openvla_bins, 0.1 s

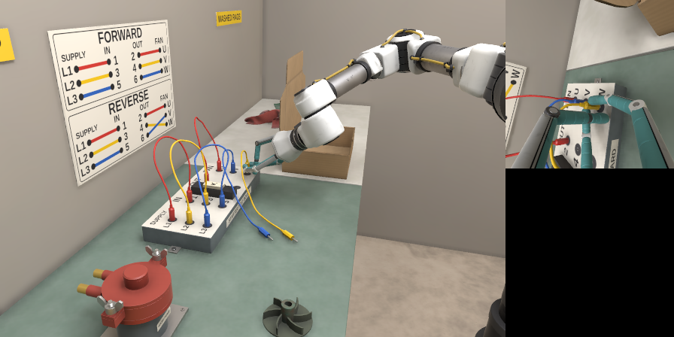R -11 -10 1141, -62 30 72, 36 93 -8, 19, tips 0 28 181, 9 -2 198, -11 0 198. Base. Camera 514, 0 -92 -40

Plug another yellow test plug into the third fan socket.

128 128 128 128 128 128 7 128 128 128 128 128 128 128 128 128 128 128 128
